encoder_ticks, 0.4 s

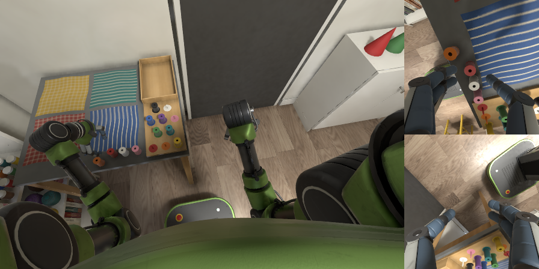R joints -11 -9 134 -25 -93 -148, 418 -202 134, 0 0 -100, -87 50 0, 60, tips 0 -39 145, 12 38 146, -12 38 146. L joints 27 1 120 30 -92 138, 464 356 108, 0 0 -100, 92 -39 0, 52, tips 0 35 146, 12 -34 147, -12 -34 146. Torso joints 603. Base. Camera 94 -11 808, 43 -8 -90, -18 -98 0
1920,1948,3577,1761,990,368,60,0,-39,145,12,38,146,-12,38,146,2356,2054,3414,2385,1004,3622,52,0,35,146,12,-34,147,-12,-34,146,603,0,0,2048

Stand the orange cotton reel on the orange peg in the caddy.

1920,1949,3576,1760,990,368,61,0,-40,145,12,39,146,-12,39,146,2464,2016,3405,2421,1007,3539,53,0,35,146,12,-35,147,-12,-34,146,603,0,0,2048
